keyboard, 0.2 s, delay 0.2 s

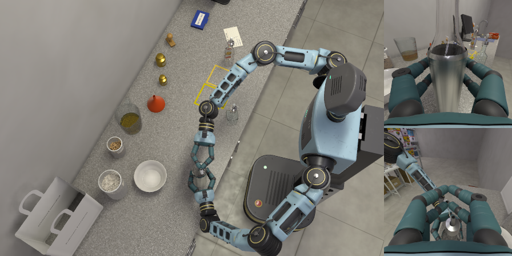R 10 1421 411, -14 21 -97, -99 0 15, 0, tips 19 -6 131, 19 7 130, -19 8 130, -19 -8 130. L 5 1610 431, -18 5 98, 98 -1 18, 51, tips 19 33 130, 19 -35 131, -19 -35 131, -19 33 131. Camera 2669, -2 93 37, 100 2 0

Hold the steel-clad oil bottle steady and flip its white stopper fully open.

L> x15
